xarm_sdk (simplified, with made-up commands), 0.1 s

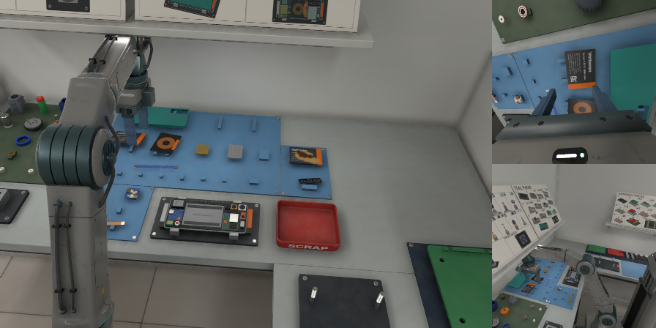R 556 -59 42, -17 3 -99, 96 -24 -17, 71. Base. Camera -253 -221 666, 73 -9 -67, -10 -99 3
arm.set_servo_cartesian([555.9, -58.9, 42.1, -170.2, 0.4, 76.2])
arm.set_gripper_position(545)
base.move(0.0, 0.0, 0.0)

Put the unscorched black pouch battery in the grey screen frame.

arm.set_servo_cartesian([573.4, -45.3, 43.4, -169.3, 0.8, 75.6])
base.move(0.1, 0.0, 0.0)
